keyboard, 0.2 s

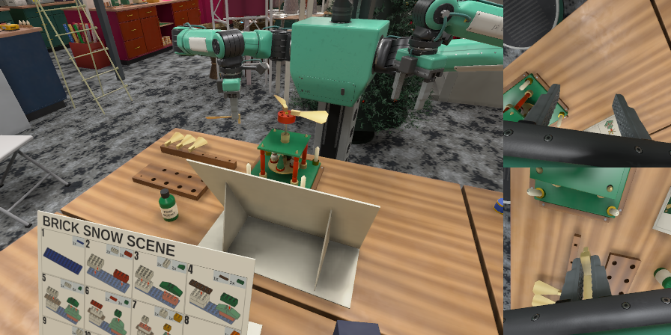R -62 372 829, 3 100 0, -1 0 -100, 11. L 411 294 723, 0 100 0, 36 0 -93, 70. Base. Camera 606, -2 57 82, 100 3 0

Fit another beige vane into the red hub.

R> d35 r20 s20 q22 j1 x11
